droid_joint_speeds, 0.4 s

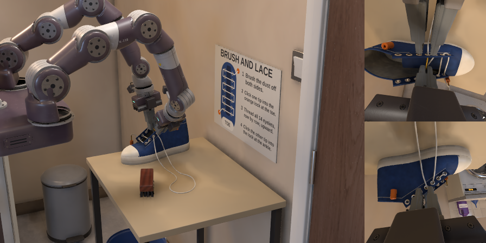R joints 4 55 10 94 71 50 21, 488 -61 122, 4 72 -69, -100 -1 -7, 12. L joints -23 57 -9 105 4 18 -74, 486 0 114, 13 -8 -99, -99 6 -14, 2. Torso joints 792. Base. Camera -353 -1557 782, 50 80 -35, 85 -53 -1

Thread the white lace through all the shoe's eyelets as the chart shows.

[-0.05, -0.08, -0.07, 0.03, -0.19, -0.01, 0.35, 0.87, -0.09, -0.02, -0.03, -0.06, -0.57, 0.23, 0.58, 1.00, 0.000, 0.000, 0.000, 0.000]
